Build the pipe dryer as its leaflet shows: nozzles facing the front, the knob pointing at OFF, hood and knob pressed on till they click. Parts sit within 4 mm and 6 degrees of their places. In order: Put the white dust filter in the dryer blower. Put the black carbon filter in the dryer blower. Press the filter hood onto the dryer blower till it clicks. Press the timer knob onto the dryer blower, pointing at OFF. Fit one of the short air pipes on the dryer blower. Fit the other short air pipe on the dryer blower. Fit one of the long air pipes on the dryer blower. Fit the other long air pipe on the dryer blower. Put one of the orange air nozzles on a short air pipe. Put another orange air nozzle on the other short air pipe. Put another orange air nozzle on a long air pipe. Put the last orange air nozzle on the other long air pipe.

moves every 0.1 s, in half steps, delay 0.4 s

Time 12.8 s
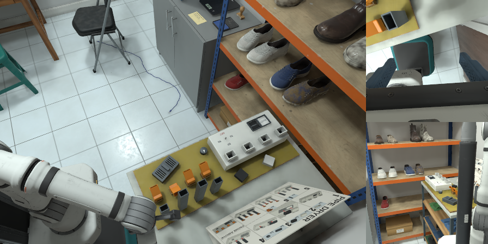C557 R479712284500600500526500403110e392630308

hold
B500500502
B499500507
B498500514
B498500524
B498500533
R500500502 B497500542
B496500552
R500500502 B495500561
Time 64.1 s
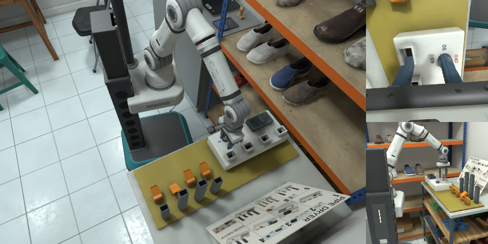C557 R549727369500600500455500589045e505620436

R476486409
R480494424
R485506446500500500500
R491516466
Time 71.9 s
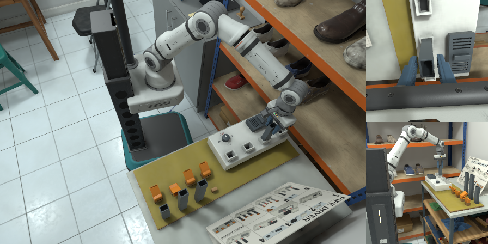C557 R596717383500600499454500589033e526630438

R423476442500468500500
R415492436502464500500
R413498436502464502500
R413500438500464502500
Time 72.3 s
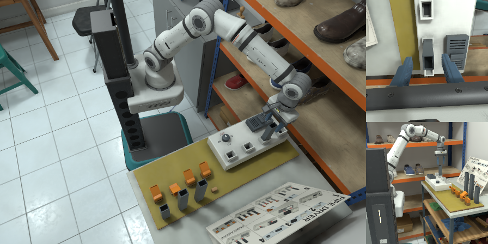C557 R592706381500600499448501586052e523627439

R415500438500464500500
R415498436500464500500
R415498436500464500500
R415500438500464500500
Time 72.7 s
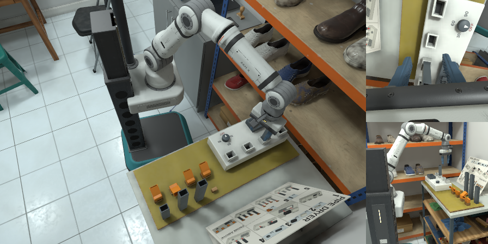C557 R574703367500600500428500570052e514625435

R413500438498464500500
R413500436498464502500
R413500436500462502500
R415502436500462500500
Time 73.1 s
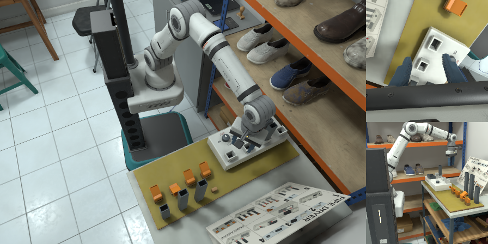C557 R556703354500600500412500548052e507624429

R415502436500464500500
R415500438500464502500
R415500438500464502500
R413500438500464500500
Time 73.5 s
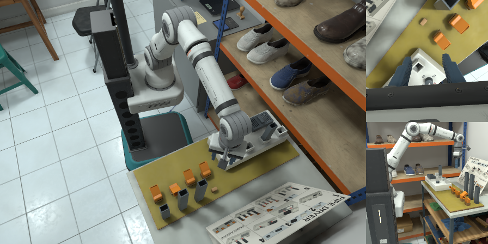C557 R537703340500600500402500522052e500626423

R413500438498464500500
R415504436498464500500
R417510438500464500500
R421526440500466500500
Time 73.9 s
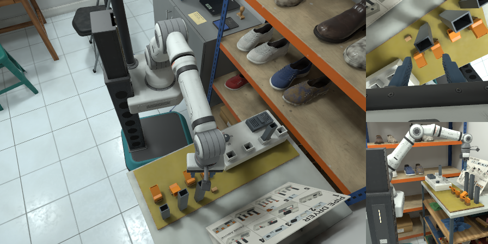C557 R516703324500600500400500491052e492632412

R429544449500470500500
R455560469500482502500
R482568488498492502500
R498558498
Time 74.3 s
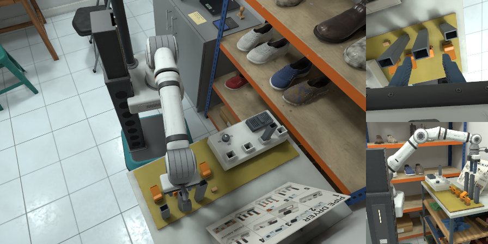C557 R500704312500600500406500467052e487639404

R498542500
R498522498
hold
hold
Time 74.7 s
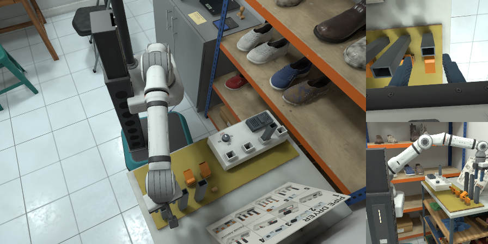C557 R490717305500600500412500453052e483647396

hold
R498510504
R496522508
R496528506500502500500
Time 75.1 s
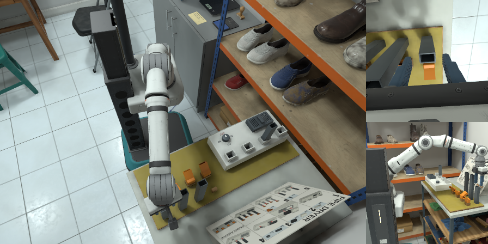C557 R489721305500600500412500453052e483648396

R498528504
R500524502
R500518500
hold
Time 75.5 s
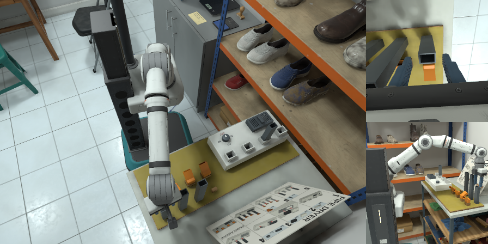C557 R489725306500600499411500454052e482647396

R500502500
hold
hold
R500500500500500500460
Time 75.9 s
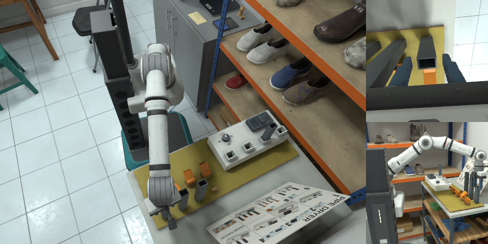C557 R488729306500600500411500454052e482648396

R500500500500500500460
R500498500500500500460
R500498500500500500460
R500500500500500500463
hold
R500496500
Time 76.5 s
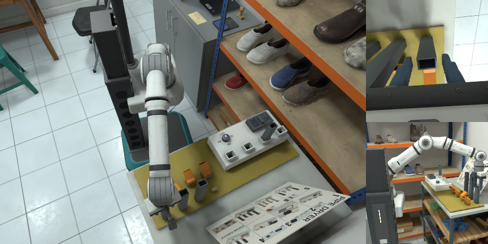C557 R488729306500600499411500454042e482648396

R500478500
R500454502
R498430508
R498418518
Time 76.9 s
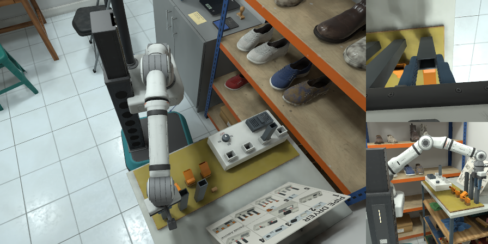C557 R488729306500600500411500454031e482648396

R505426546
R519446572
R540462583
R562476579
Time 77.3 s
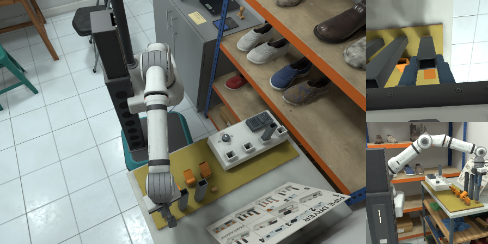C557 R488720306500600499411500454031e482645398

R577486572
R583488568
R587490562
R589490558
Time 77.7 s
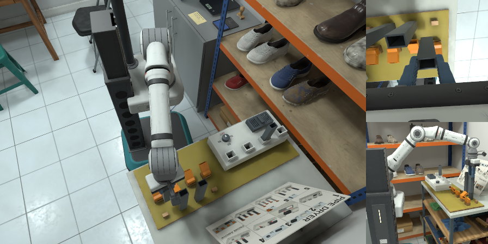C557 R492708320500600499411499454031e483632411

R591490554
R591492554
R591490554500500498500
R593490552
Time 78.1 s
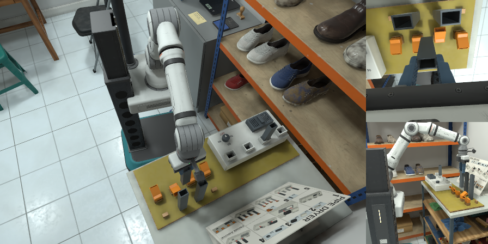C557 R510705335500600499411499454031e489624422

R593490552
R593492552
R591492552
R591492552
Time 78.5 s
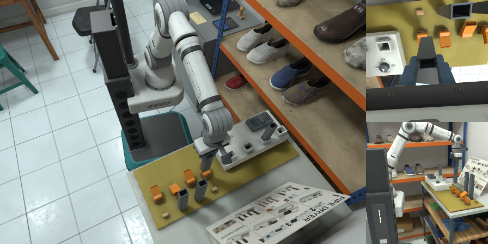C557 R532703348500600499411500454031e497620431

R591494554
R589496554
R577502550
R563508543
